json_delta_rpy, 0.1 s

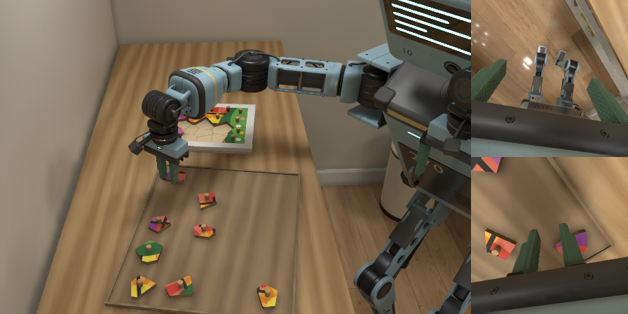R 583 -499 65, 0 0 -100, 24 -97 0, 27. L 350 107 289, 0 0 -100, 0 -100 0, 110. Base. Camera 1142 413 915, -52 -61 -60, -75 66 -1

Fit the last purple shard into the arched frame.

{"right": {"position": {"x": 17.8, "y": 15.4, "z": 0.1}}}
